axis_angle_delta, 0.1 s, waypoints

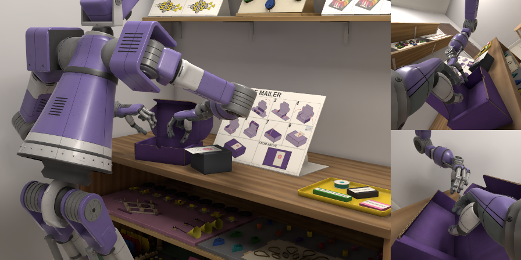R 457 -15 88, 3 37 -93, -4 93 37, 37, tips 13 18 125, 24 70 125, 7 70 125, -10 40 66. L 417 90 116, 37 -54 -76, -10 79 -61, 32, tips 15 -23 125, 24 -70 126, 6 -70 125, -10 -40 66. Base. Camera -1251 -1174 524, 83 52 -19, 53 -85 0

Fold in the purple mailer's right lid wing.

right position: -0.5 -1.2 2.1; rotation: 0.92 -0.36 -0.16 4.1; gripper: 3.2; thumb: 0.1 0.5 0.0; index: 0.0 -0.1 0.0; middle: -0.1 0.0 0.0; ring: 0.0 0.0 0.0
left position: 0.3 -3.0 -0.3; rotation: 0.98 0.22 -0.05 5.2; gripper: 3.3; thumb: 0.0 0.0 0.0; index: 0.0 -0.1 0.0; middle: 0.0 0.0 0.0; ring: 0.0 0.0 0.0
base: 0.0 0.0 0.0
